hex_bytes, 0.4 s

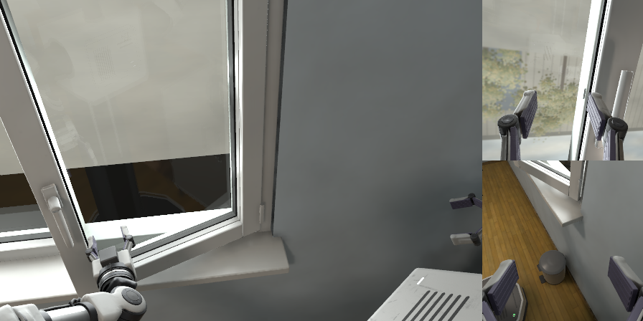R 475 785 685, -81 52 28, 31 -3 95, 96. L -287 760 620, -34 20 92, -93 8 -36, 58. Camera 2099, 0 66 75, 100 1 0

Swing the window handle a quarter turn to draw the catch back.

8087FC8098008008000008A6AF779251E5D486D666
